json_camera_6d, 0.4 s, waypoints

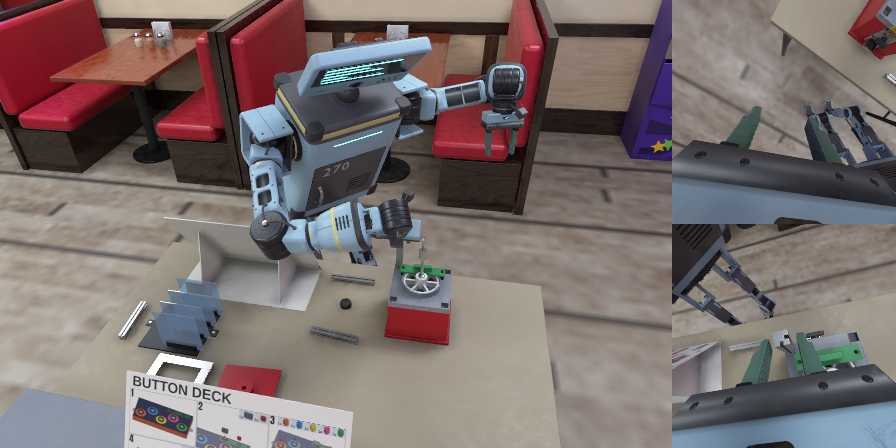R 174 39 1362, 17 26 95, 98 9 -20, 36. L 497 -222 1519, 6 90 44, -99 9 -5, 62. Base. Camera 1074, -5 -81 -58
{"right": {"position": [0.174, 0.039, 1.362], "rotation": [0.136, -0.961, 0.241, 0.976, 0.088, -0.199], "gripper": 0.036}, "left": {"position": [0.497, -0.222, 1.519], "rotation": [0.087, 0.432, -0.897, -0.995, 0.090, -0.053], "gripper": 0.062}, "base": [0.000, 0.000, 0.000]}

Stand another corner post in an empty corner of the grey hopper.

{"right": {"position": [0.168, 0.028, 1.325], "rotation": [0.135, -0.961, 0.241, 0.976, 0.087, -0.199], "gripper": 0.036}, "left": {"position": [0.497, -0.222, 1.519], "rotation": [0.087, 0.432, -0.897, -0.995, 0.090, -0.053], "gripper": 0.062}, "base": [0.000, 0.000, 0.000]}
